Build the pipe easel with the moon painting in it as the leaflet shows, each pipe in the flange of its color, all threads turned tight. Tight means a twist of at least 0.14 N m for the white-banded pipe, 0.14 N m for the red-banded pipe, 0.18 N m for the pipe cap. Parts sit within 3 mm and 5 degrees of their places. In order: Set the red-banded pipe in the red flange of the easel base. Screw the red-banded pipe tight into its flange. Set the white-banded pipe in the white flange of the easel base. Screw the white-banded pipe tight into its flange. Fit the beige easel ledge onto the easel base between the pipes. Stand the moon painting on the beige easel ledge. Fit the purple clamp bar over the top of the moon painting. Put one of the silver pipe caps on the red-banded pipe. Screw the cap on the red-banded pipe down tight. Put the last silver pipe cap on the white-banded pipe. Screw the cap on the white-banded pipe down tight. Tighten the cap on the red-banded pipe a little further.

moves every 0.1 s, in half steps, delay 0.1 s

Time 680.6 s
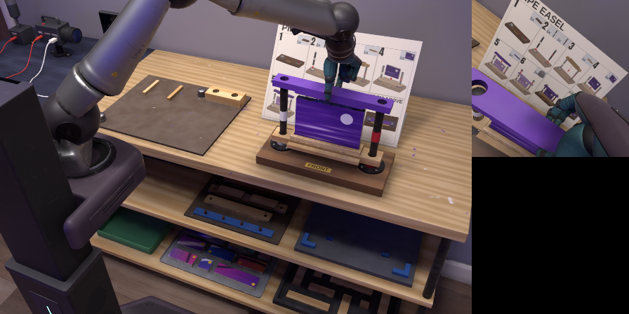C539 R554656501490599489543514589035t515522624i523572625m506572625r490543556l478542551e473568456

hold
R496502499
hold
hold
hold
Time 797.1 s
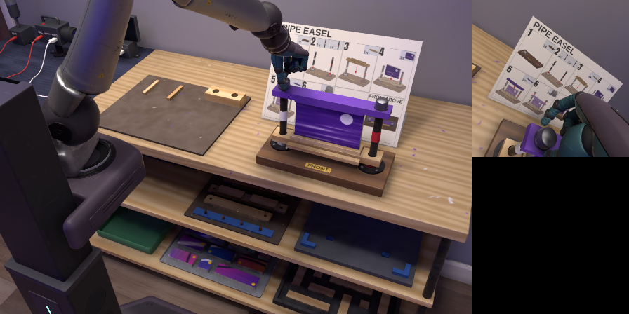C539 R526655515500600500559500580014t500527625i529566626m507545570r490542561l479541556e458556440

Rt510514499i493487497
Rt511513498i492487496
Rt512508500i494491497
Rt513508499i494491496
Rt514508499i494491496
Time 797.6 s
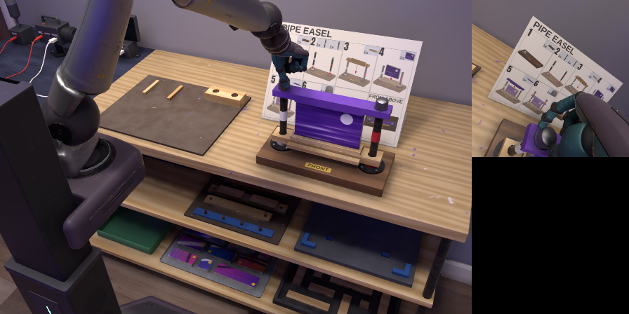C539 R526655515500600500559500580003t499534624i529559625m507545570r490542561l479541556e458556440

Rt514510498i493491496
Rt514511497i492491496
Rt514512496i493490496
Rt513514495i494488495
Rt511515495i496487496
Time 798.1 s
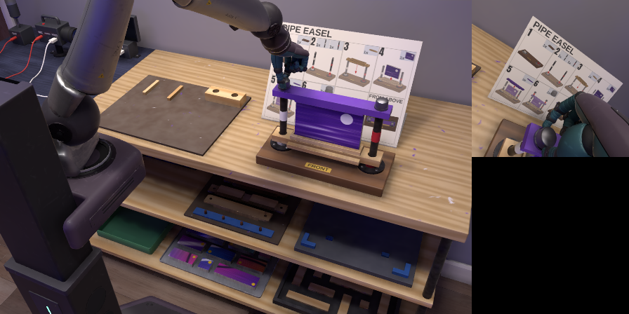C539 R526655515500600500559500580011t508528625i521564626m507545570r490542561l479541556e458556440

R496498499i498487496
Rt503499499i498503500
Rt502496500i499506500
Rt499496500i500505500
Rt493499500i507502500
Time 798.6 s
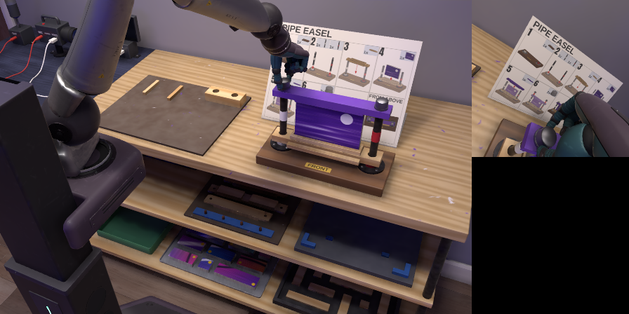C539 R526655515500600500559500580016t515525624i515567625m507545570r490542561l479541556e458556439

Rt485503500i513497500
Rt483508500i516493500
Rt488509500i511492500
Rt498511500i503490499
Rt507513499i495488497
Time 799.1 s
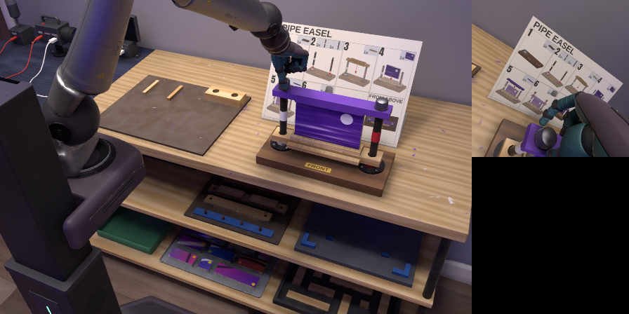C539 R526655515500600500559500580011t498529625i531564626m507545570r490542561l479541556e458556440

Rt511514498i492486496
Rt513509499i494490497
Ri494491497
Rt514508499i494491496
Rt513509498i493491496
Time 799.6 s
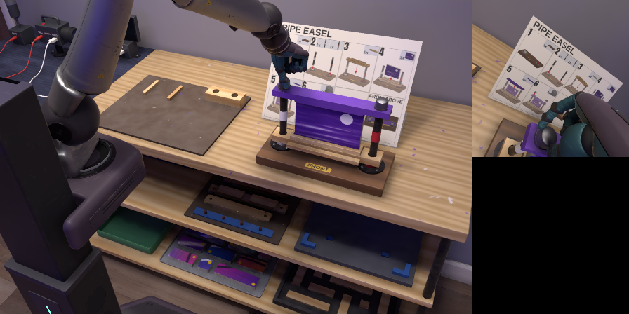C539 R526655515500600500559500580004t501533625i529559625m507545570r490542561l479541556e458556439

Rt514511497i493491496
Rt514512496i493490495
Rt513513495i493489495
Rt512515495
Ri497487496
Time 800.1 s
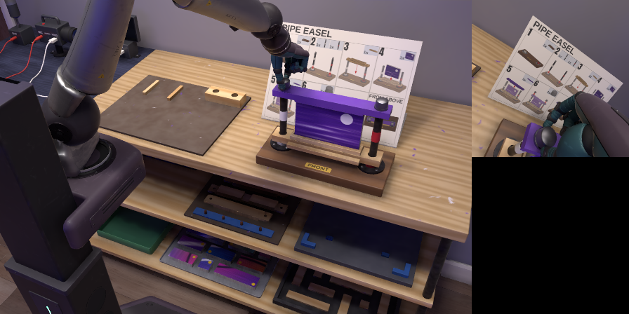C539 R527655515500600500559500580012t510527625i520564625m507545570r490542561l479541556e458556439

Rt503500499i498502500
Rt502497499i499505500
Rt500496499i499505500
Rt495498500i504503500
Rt488501500i511499500
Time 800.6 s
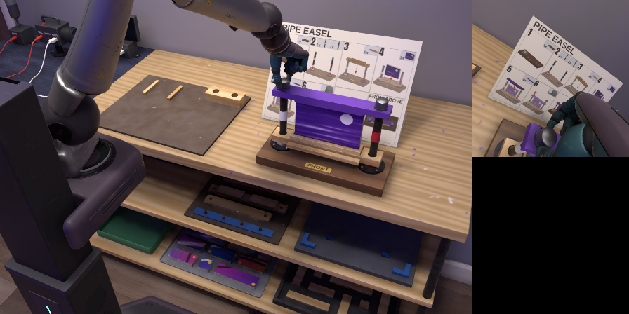C539 R526655515500600500559500580018t516524624i515569625m507545570r490542561l479541556e458556439

Rt483506500i516494500
Rt485509500i514492500
Rt494510500i506491499
Rt504512500i497489498
Rt511514499i493486497
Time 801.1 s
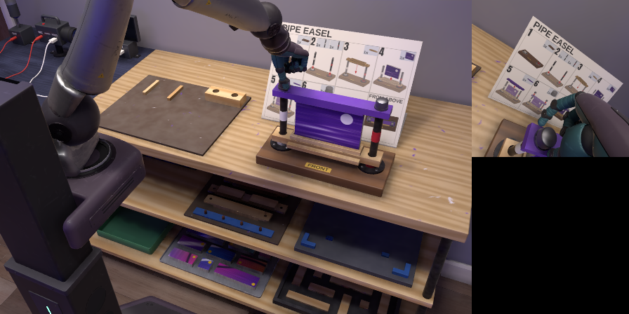C539 R526655515500600500559500580008t497531624i532562625m507545570r490542561l479541556e458556440

Rt513509500i493490498
Ri494491497
R498500499t513508499i494491496
Rt513509498i494491496
Rt514510497i493491496
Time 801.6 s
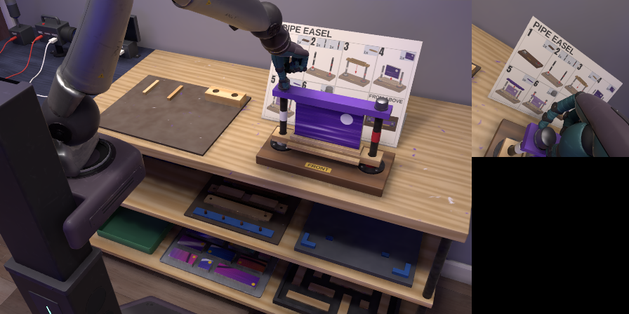C539 R526655515500600500559500580005t501532625i528560625m507545570r490542561l479541556e458556440

Rt514511496i492490495
Rt514513496i493489496
Ri494488496
Rt511515495
Rt505500499i497501500
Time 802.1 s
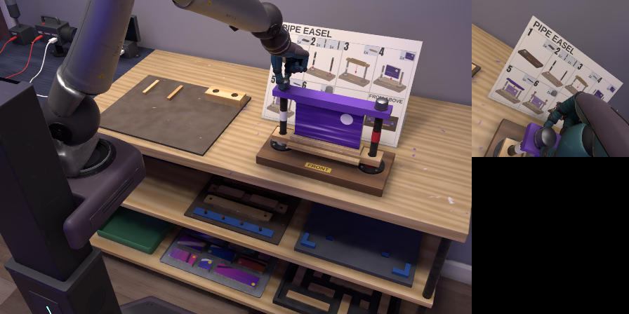C539 R527655515500600500559500580012t511527625i518565625m507545570r490542561l479541556e458556439

Rt503498499i498504500
Rt502496500i499505500
Rt498497500i501504500
Rt491500500i508501500
Rt484504500i514496500
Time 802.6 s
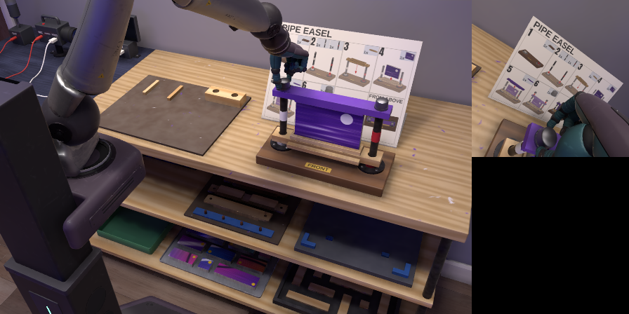C539 R526655515500600500559500580019t516523624i515570625m507545570r490542561l479541556e458556440

Rt483508500i516492500
Rt490509500i510491499
Rt500511499i501490498
Rt509514499i494487497
Rt511514498i492487496
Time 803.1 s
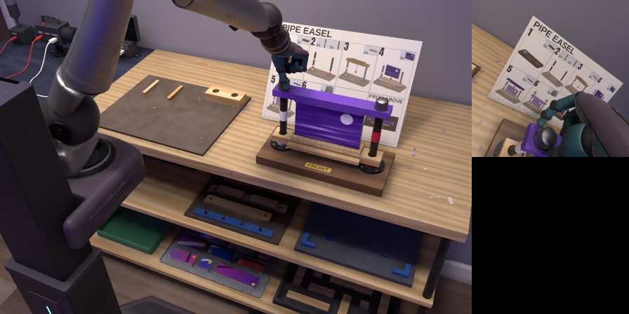C539 R526655515500600500559500580005t498532624i532560625m507545570r490542561l479541556e458556440

Rt512508500i493491497
Rt512508499
Rt513508499i493491496
Rt514510498i494491496
Rt514511497i493491496
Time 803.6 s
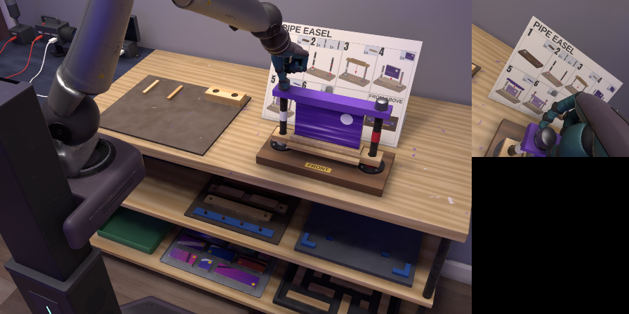C539 R526655515500600500559500580006t502531625i527560625m507545570r490542561l479541556e458556440

Rt514512496i493490496
Rt513513496i493489496
Rt511515495
Rt509516495
Rt503499499i498502500
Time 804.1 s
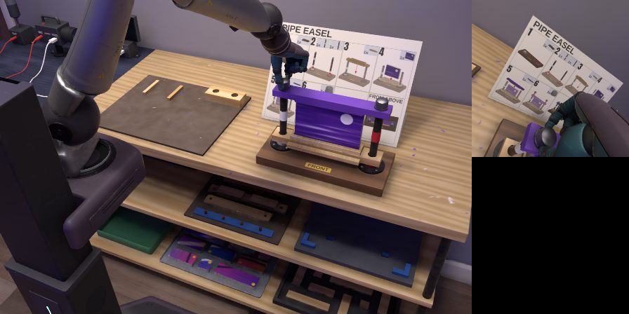C539 R527655515500600500559500580013t513527625i517565625m507545570r490542561l479541556e458556439

Rt502496500i499505500
Rt500496500i499505500
Rt494498500i505503500
Rt486502500i512498500
Rt483507500i516494500
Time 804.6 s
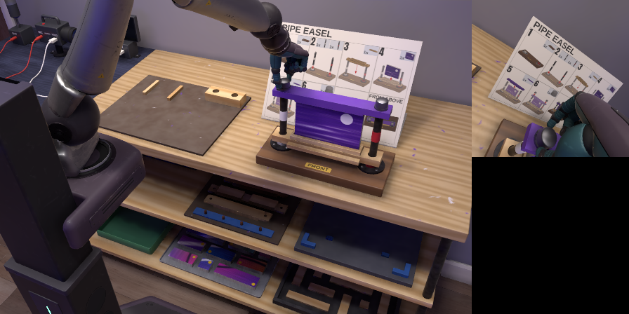C539 R526655515500600500559500580019t515523625i516570625m507545570r490542561l479541556e458556440

Rt487510500i513491500
Rt496511499i504491499
Rt506513499i496488497
Rt511514498i492486496
R498500499t513508500i494490497
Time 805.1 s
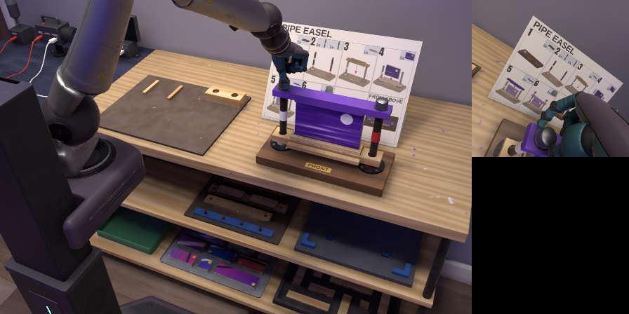C539 R526655515500600500559500580003t498534624i531559625m507545570r490542561l479541556e458556440

Ri494491497
Rt513508499i493491496
Rt513509498i493491496
Rt514510497i493491496
Rt514512496i493490495
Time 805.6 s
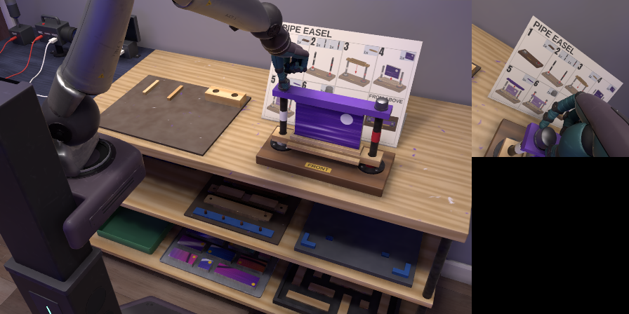C539 R526655515500600500559500580007t503531625i526561625m507545570r490542561l479541556e458556440

Rt513513496i493489496
Rt512514496i494488496
Rt510515495
Rt504500499i498501500
Rt502497499i499504500
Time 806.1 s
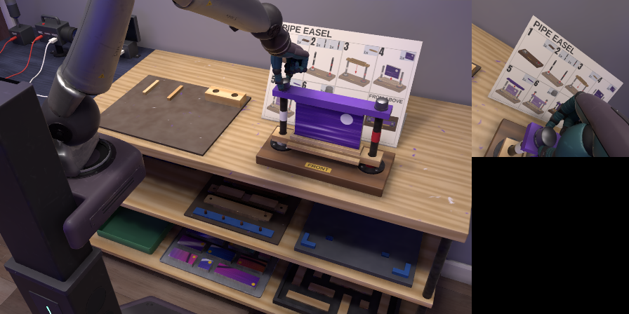C539 R526655515500600500559500580013t514527625i515565625m507545570r490542561l479541556e458556439

Rt501496500i499505500
Rt497498500i503504500
Rt490500500i510500500
Rt483505500i515495500
Rt484509500i515492500
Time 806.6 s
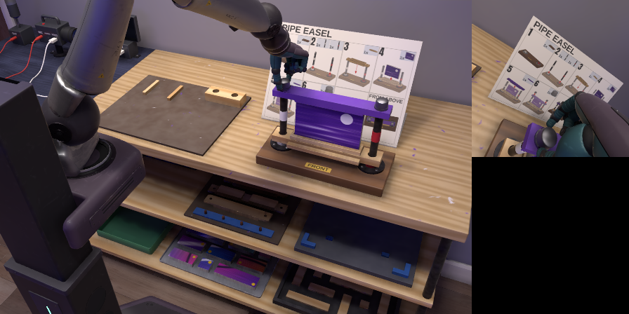C539 R526655515500600500559500580019t512523624i518570625m507545570r490542561l479541556e458556440

Rt492510500i508491500
Rt502512499i499489498
Rt510514499i493487497
Rt511513499i492487496
Rt513508500i494491497
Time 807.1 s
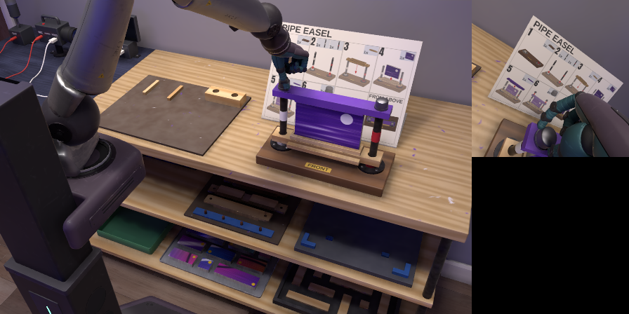C539 R526655515500600500559500580002t499534624i530558625m507545570r490542561l479541556e458556440

Rt513508499i494491496
Rt514508498i494492496
Rt514510497i493491495
Rt513511496i492490495
Rt513512496i492490496
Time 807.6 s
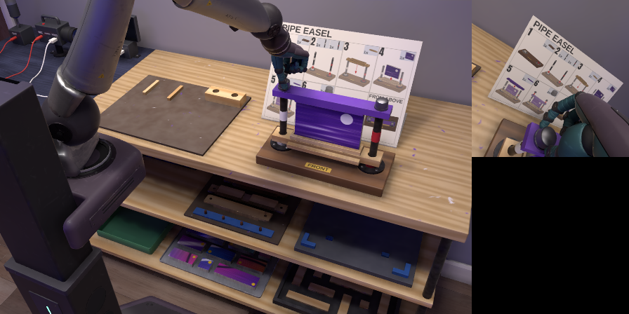C539 R527655515500600500559500580008t504530625i526562625m507545570r490542561l479541556e458556440

Rt513514496i494488496
hold
Ri499487496
Rt503499499i498503500
Rt501496499i498506500
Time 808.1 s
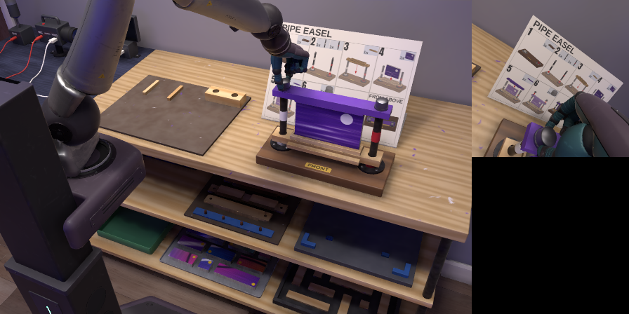C539 R527655515500600500559500580013t515527625i516565625m507545570r490542561l479541556e458556440

Rt499496499i500505500
Rt493499500i507502500
Rt486503500i514497500
Rt483508500i516493500
Rt488509500i511492500
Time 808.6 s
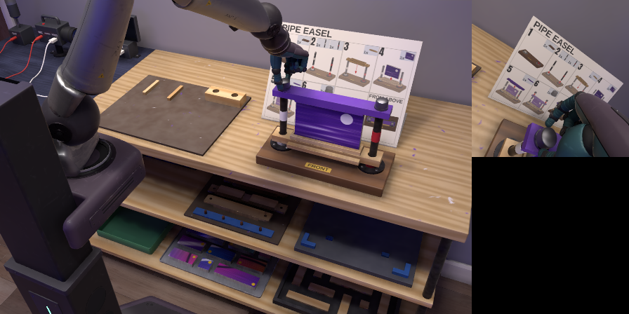C539 R526655515500600500559500580018t509524624i522569625m507545570r490542561l479541556e458556440

Rt497511500i502490499
Rt507513499i495488497
Rt511514499i492486496
Rt513509500i494491497
Rt513508500i494491497
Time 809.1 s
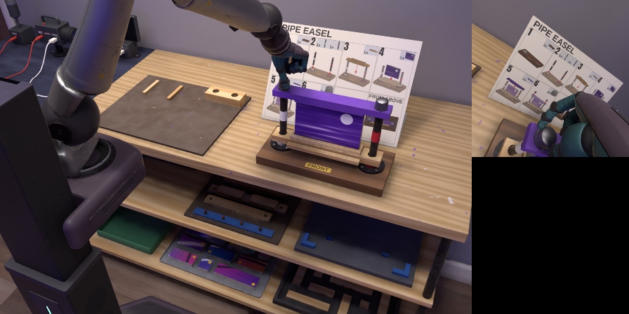C539 R526655515500600500559500580002t499534624i530559625m507545570r490542561l479541556e458556440

Rt514508498i494491496
Rt514509498i493491496
Rt514510496i493490495
Rt513512496i492490495
Rt513514496i493489496
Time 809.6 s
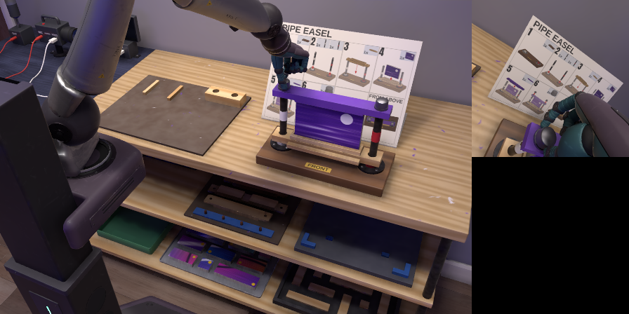C539 R527655515500600500559500580009t505529625i525562625m507545570r490542561l479541556e458556440

Rt512515496i495488496
hold
Rt504500499i498502500
Rt502497499i499505500
Rt501496499i499505500
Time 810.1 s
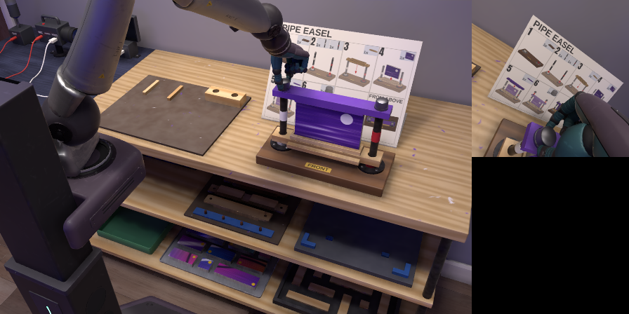C539 R527655515500600500559500580014t515526625i515565625m507545570r490542561l479541556e458556439

Rt496498500i504503500
Rt488501500i511499500
R499500497t483506500i516494500
Rt485509500i514492500
Rt494510500i506491499
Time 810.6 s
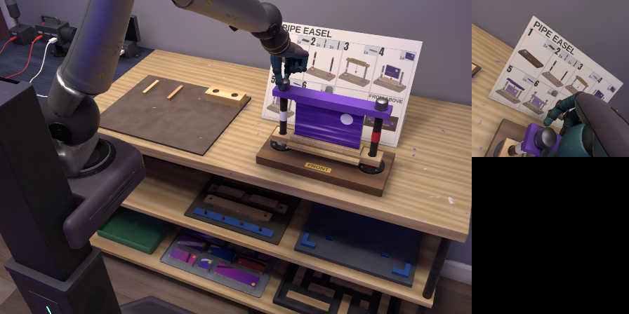C539 R526655515500600500559500580017t505525624i525568625m507545570r490542561l479541556e458556440

Rt504512499i497489498
Rt510514498i492486496
Rt513509499i493490497
hold
Rt513508499i494491496
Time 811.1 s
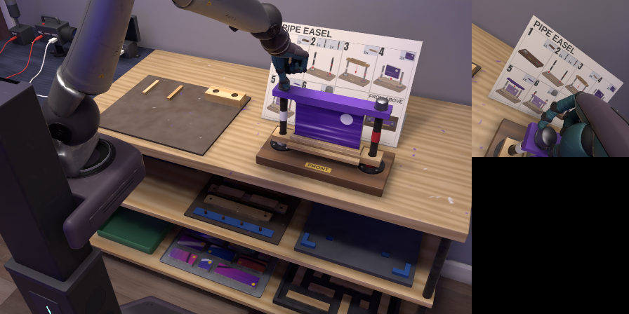C539 R526655515500600500559500580003t499534624i529559625m507545570r490542561l479541556e458556440

Rt513509498i494491496
Rt513510498i493491496
Rt514511497i493490496
Rt513513496i493489496
Rt512514496i494488496
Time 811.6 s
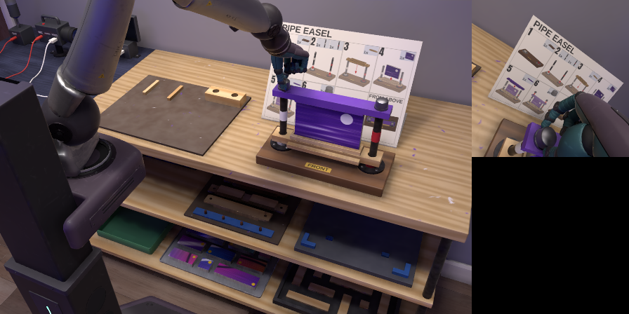C539 R526655515500600500559500580010t506528625i523563625m507545570r490542561l479541556e458556440

Rt511515495
Rt505500499i496501500
Rt503498499i498504500
Rt502496500i499506500
Rt498497500i501504500
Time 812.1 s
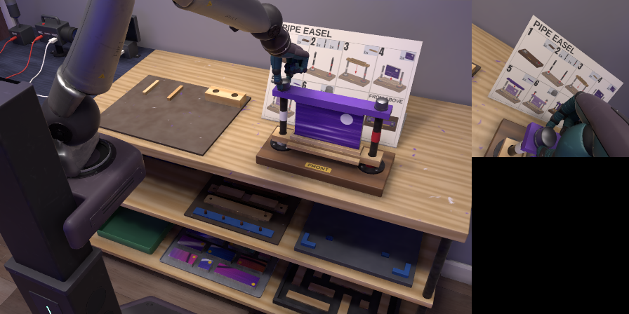C539 R526655515500600500559500580015t515525624i515567626m507545570r490542561l479541556e458556439

Rt491500500i508501500
Rt484504500i514496500
Rt483508500i516492500
Rt490509500i510491499
Rt500511499i501490498
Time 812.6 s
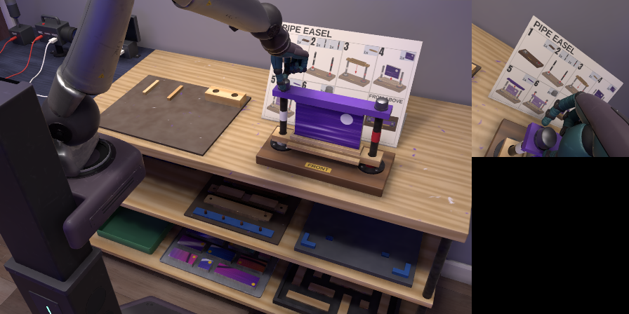C539 R526655515500600500559500580015t501526625i528567626m507545570r490542561l479541556e458556440

Rt509514499i494487497
Rt511514498i492487496
Rt512509499i493491497
Rt513508499
Ri494491496
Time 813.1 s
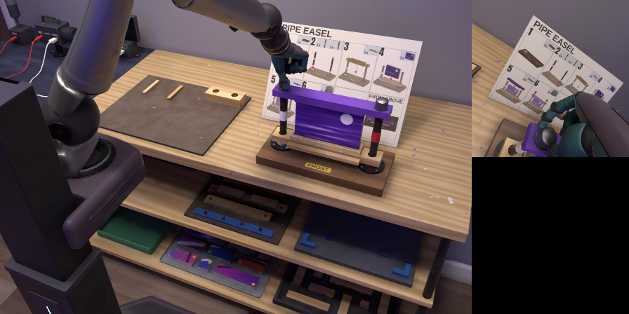C539 R526655515500600500559500580003t500533624i529559625m507545570r490542561l479541556e458556440

Rt513510498i493491496
Rt514511497i493490496
Rt514512496i493490496
Rt512514495i494488495
Rt511515495i496488496
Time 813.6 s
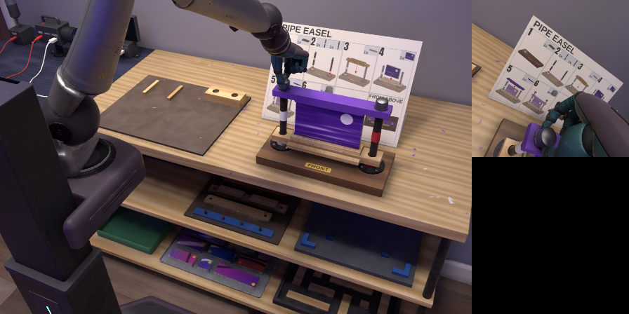C539 R526655515500600500559500580012t508528625i521564626m507545570r490542561l479541556e458556440

hold
Rt503499499i498502500
Rt501496500i498505500
Rt500496500i499505500
Rt494498500i505503500
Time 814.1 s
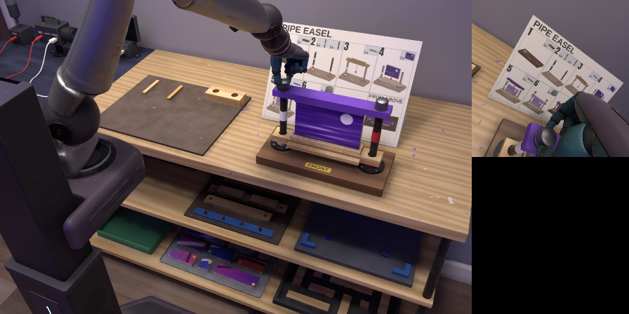C539 R526655515500600500559500580016t516525624i515567625m507545570r490542561l479541556e458556439

R499500497t487502500i513498500
Rt482507500i516494500
Rt487510500i513491500
Rt496511500i504491499
Rt506513499i496488497
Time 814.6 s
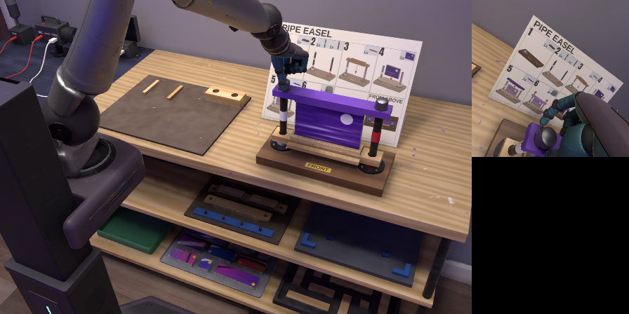C539 R526655515500600500559500580012t498528625i531565626m507545570r490542561l479541556e458556440

Rt511514498i492486496
Rt512509499i493490497
Rt513507499
Ri494491496
Rt513509498i493491496
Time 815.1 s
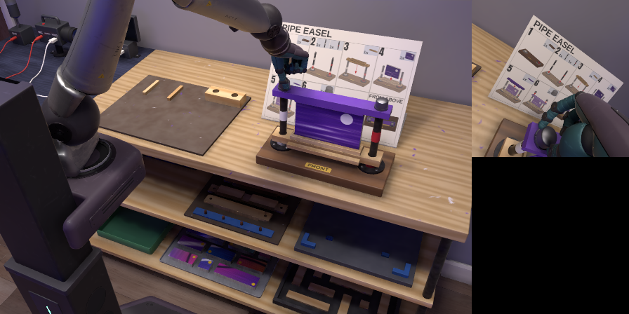C539 R526656515500600500559500580005t501532625i529560625m507545570r490542561l479541556e458556439

Rt513510497i493491495
Rt513511496i492490495
Rt513513496i494489496
Ri495488496
Rt510515496
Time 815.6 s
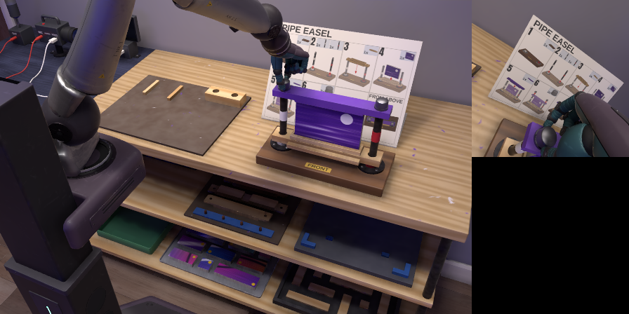C539 R526656515500600500559500580012t510527625i519565625m507545570r490542561l479541556e458557439

Rt504500499i497501500
Rt502497499i498504500
Rt501496499i499505500
Rt497497500i503503500
Rt490500500i510500500
